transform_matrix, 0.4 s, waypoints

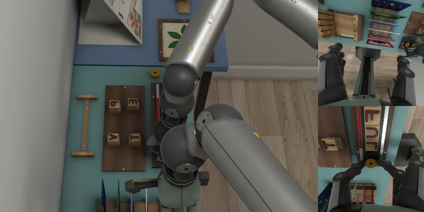R 457 -264 36, 1 -1 -100, -100 -3 -1, 27, tips 0 -24 145, 23 96 135, 0 21 146, -23 93 137. L 485 -28 250, 0 0 -100, 0 -100 0, 126, tips 0 76 145, 23 -74 147, 0 -74 147, -23 -74 147. Base. Camera 597 361 1214, -9 -54 -84, -99 9 5
right matrix: 0.026 -1.000 0.011 0.457 -1.000 -0.026 -0.005 -0.264 0.006 -0.011 -1.000 0.036; gripper: 0.027; thumb: 0.000 -0.024 0.145; index: 0.023 0.096 0.135; middle: 0.000 0.021 0.146; ring: -0.023 0.093 0.137
left matrix: 1.000 0.000 -0.003 0.485 0.000 -1.000 0.002 -0.028 -0.003 -0.002 -1.000 0.250; gripper: 0.126; thumb: 0.000 0.076 0.145; index: 0.023 -0.074 0.147; middle: 0.000 -0.074 0.147; ring: -0.023 -0.074 0.147
base: 0.000 0.000 0.000

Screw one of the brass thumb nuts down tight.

right matrix: 0.691 -0.723 0.012 0.457 -0.723 -0.691 -0.005 -0.263 0.012 -0.005 -1.000 0.036; gripper: 0.022; thumb: 0.000 -0.022 0.145; index: 0.023 0.103 0.129; middle: 0.000 0.019 0.146; ring: -0.023 0.103 0.129
left matrix: 1.000 0.000 -0.002 0.485 0.000 -1.000 0.001 -0.028 -0.002 -0.001 -1.000 0.250
